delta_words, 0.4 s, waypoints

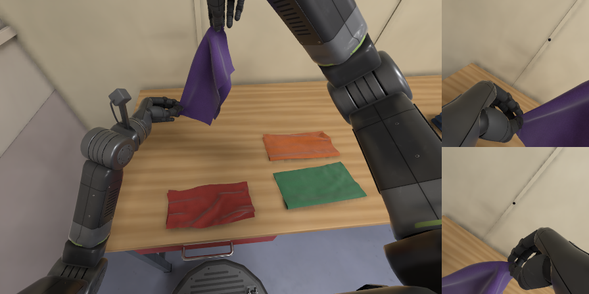R -8 141 443, -3 95 31, -10 -31 94, 0, tips 15 46 121, 22 58 125, 4 57 125, -12 53 121, -28 54 109. L -118 341 423, 78 35 52, 55 0 -83, 0, tips 16 -44 122, 21 -57 125, 4 -54 124, -12 -52 122, -28 -54 109. Base. Head -6 49. Camera 1388, 0 77 63, 100 0 0

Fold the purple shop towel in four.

R right 0t503514494i499489496m500493497r500501500l500501500 L left 2 down 1 open 21t499515502i500492501m500491501r500488500l500489500 B500500500
